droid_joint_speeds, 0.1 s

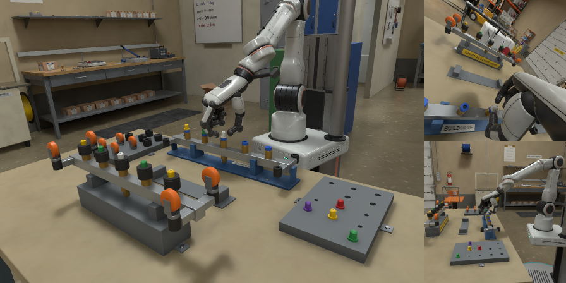R joints -22 -14 130 -50 41 51, 527 115 98, 6 -1 -100, 97 -22 6, 14, tips 24 40 155, 25 90 156, 9 61 98, -14 57 86, -31 57 78. Torso joints 403. Base. Camera 1085 815 402, -56 -76 -33, -79 61 -5

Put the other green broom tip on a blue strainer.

[0.00, 0.00, 0.00, 0.00, 0.00, 0.00, 0.91, 0.000, 0.000, 0.000, 0.000, 0.000, 0.000, 0.000, 0.000, 0.000, 0.001, -0.003, 0.013, 0.004, -0.022, 0.027, 0.000, 0.000, 0.000, 0.00]
